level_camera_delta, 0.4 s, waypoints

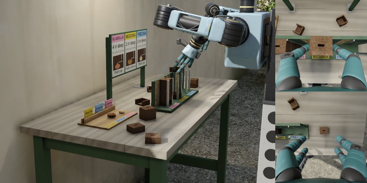R 358 259 2133, -24 97 11, 42 0 91, 74, tips 19 -45 131, 19 45 131, -19 45 131, -19 -45 131. L 213 331 1851, -46 86 21, 42 0 91, 51, tips 18 33 131, 19 -34 131, -19 -92 115, -19 92 115. Base. Camera 498, 0 24 97, 100 0 0

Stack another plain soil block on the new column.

R500500500t500500500i500500500m500500500r500500500 L500506500500500500486t501492499i500513498m500501500r500499500 B500501500
